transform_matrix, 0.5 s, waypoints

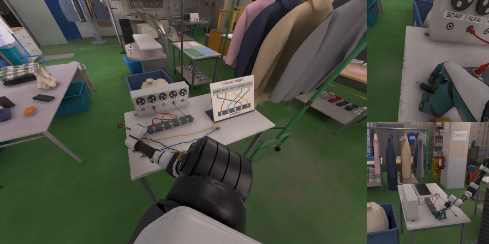R 543 -445 821, 35 18 -92, 33 -94 -6, 15, tips 18 26 107, 17 68 108, 6 44 70, -10 40 62, -22 40 56. Base. Head -67 45. Camera 27 -80 1514, 27 -65 -71, -92 -39 1
matrix: 0.876 0.329 0.353 0.543 0.280 -0.942 0.183 -0.445 0.393 -0.061 -0.918 0.821; gripper: 0.015; thumb: 0.018 0.026 0.107; index: 0.017 0.068 0.108; middle: 0.006 0.044 0.070; ring: -0.010 0.040 0.062; little: -0.022 0.040 0.056
base: 0.000 0.000 0.000
head: -1.169 0.780

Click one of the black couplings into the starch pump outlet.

matrix: 0.876 0.329 0.353 0.543 0.280 -0.942 0.183 -0.445 0.393 -0.061 -0.918 0.825; gripper: 0.014; middle: 0.006 0.043 0.074; ring: -0.010 0.040 0.066; little: -0.022 0.040 0.058
